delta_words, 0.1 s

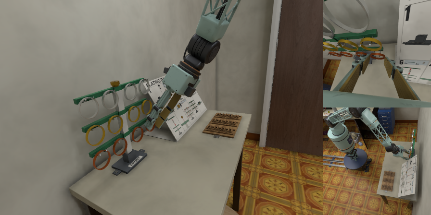R -56 285 640, -60 80 3, 50 34 80, 59. Camera 404, -3 33 94, 99 10 0

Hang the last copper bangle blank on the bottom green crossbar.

R left 6 down 7 away 4 tipaway 0 close 10
